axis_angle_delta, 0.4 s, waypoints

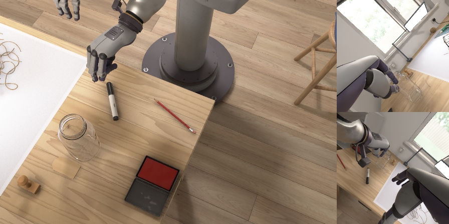R 546 0 241, 0 0 -100, 93 38 0, 106, tips 16 -12 136, 28 115 137, 5 116 138, -18 116 134. L 677 203 199, 50 16 -85, -86 4 -50, 0, tips 18 -40 137, 23 -58 138, 6 -36 96, -11 -31 88. Camera 920 664 987, -33 -29 -90, -68 73 1

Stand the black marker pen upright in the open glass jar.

right position: 0.0 0.0 0.0
left position: -2.6 -1.5 -8.9; rotation: 0.78 0.54 -0.32 24.1; gripper: 1.6; thumb: -0.1 1.5 0.0; index: 0.1 -1.9 0.1; middle: 0.0 0.0 0.2; ring: 0.0 0.0 0.0
